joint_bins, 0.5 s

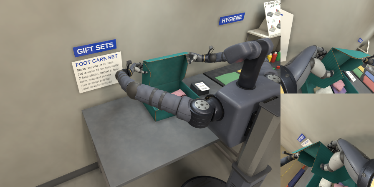R joints 100 41 -128 66 -135 -44 -49, 690 -157 1118, -7 98 -20, 98 10 18, 56, tips 15 11 125, 21 82 125, 4 83 125, -12 83 122, -27 85 109. L joints 96 37 -118 50 19 52 147, 711 174 1120, -15 -92 -37, -96 22 -18, 56, tips 15 -11 124, 21 -82 126, 4 -82 125, -13 -83 122, -27 -85 109. Torso joints 719. Base. Camera -423 731 1809, 74 -33 -58, -43 -90 -3

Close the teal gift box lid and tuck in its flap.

123 140 138 147 131 135 100 150 128 128 127 128 128 128 128 128 128 128 128 128 128 128 128 125 143 138 154 130 114 103 146 128 129 129 129 128 128 128 128 128 128 128 128 128 128 128 128 128 128 128
